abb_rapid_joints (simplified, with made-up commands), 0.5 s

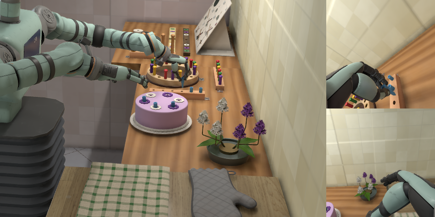R joints 32 100 -13 140 -136 48 -77, 441 -211 284, 34 69 -64, 93 -34 12, 81, tips 13 -10 103, 18 89 104, 3 90 105. L joints 46 59 -36 104 51 -96 98, 589 331 98, 22 12 -97, -88 -40 -25, 5, tips 13 -30 105, 20 -47 105, 5 -48 105. Torso joints 263. Base. Camera 596 -1656 857, -4 91 -41, 100 6 4
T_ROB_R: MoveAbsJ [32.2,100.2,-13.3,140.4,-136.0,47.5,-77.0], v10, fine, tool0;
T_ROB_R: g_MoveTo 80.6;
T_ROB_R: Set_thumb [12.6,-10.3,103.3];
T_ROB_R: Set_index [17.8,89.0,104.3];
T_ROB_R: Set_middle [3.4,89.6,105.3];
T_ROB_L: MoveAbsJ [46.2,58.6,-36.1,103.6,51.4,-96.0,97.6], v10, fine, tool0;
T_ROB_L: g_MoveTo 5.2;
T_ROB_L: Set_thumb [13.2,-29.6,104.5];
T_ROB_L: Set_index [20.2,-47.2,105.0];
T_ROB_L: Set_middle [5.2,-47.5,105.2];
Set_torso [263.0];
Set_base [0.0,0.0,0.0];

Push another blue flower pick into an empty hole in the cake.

T_ROB_R: MoveAbsJ [32.2,100.5,-13.1,140.4,-135.6,47.4,-76.9], v10, fine, tool0;
T_ROB_L: MoveAbsJ [55.2,51.3,-39.6,108.1,58.9,-101.8,91.8], v300, fine, tool0;
T_ROB_L: g_MoveTo 0.0;
T_ROB_L: Set_thumb [12.2,-33.4,103.6];
T_ROB_L: Set_index [20.0,-46.2,105.0];
T_ROB_L: Set_middle [5.4,-45.5,104.5];
Set_torso [261.9];
